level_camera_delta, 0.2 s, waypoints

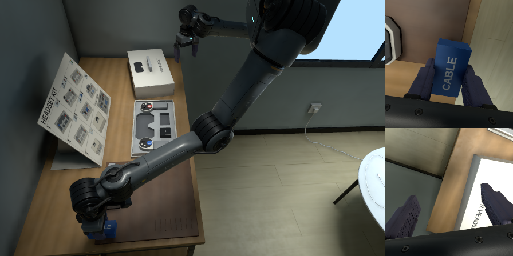R 22 686 1114, 0 100 0, -81 0 -59, 94. L -215 799 301, 0 100 0, 8 0 -100, 42. Base. Camera 882, 6 73 68, 100 -8 0

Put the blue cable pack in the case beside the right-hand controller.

R500500500 L512462542500486500490 B500500500
